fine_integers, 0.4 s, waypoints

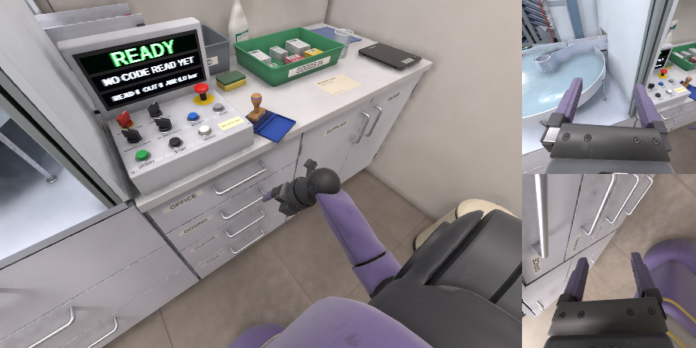R 349 -253 677, 48 21 -85, -65 -56 -51, 56. L 375 216 1154, 95 -31 -7, -31 -94 -16, 68. Camera 128 -44 1163, 52 -37 -77, -58 -81 0
34880,-25286,67682,-24032,11686,-4931,5620,37511,21613,115412,21669,-5258,20696,6800

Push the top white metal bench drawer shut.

done
